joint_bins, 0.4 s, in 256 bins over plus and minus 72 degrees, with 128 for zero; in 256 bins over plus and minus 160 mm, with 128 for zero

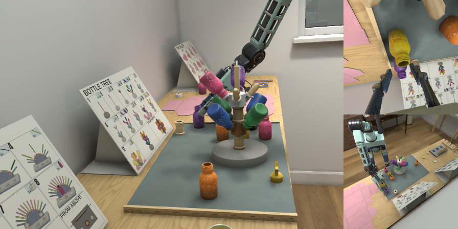R joints 5 54 1 97 112 25 39, 710 59 86, 61 36 -71, -51 86 -1, 60. Torso joints 413. Base. Camera 59 1218 458, 55 -79 -28, -83 -55 -8

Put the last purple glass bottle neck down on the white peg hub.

126 136 128 122 133 128 125 61 128 128 128 128
